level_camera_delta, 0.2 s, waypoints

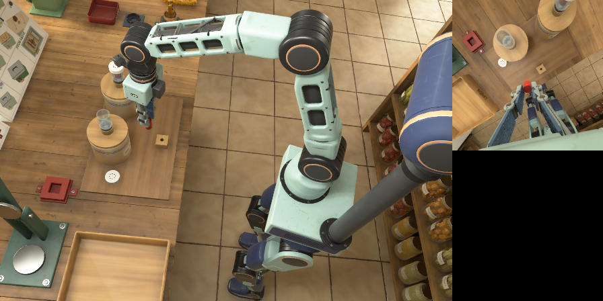R -112 882 603, 0 100 1, 37 -1 93, 20. Base. Camera 1147, 11 86 50, 99 -12 0

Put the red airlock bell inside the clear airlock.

R478486505500518500480 B500500500
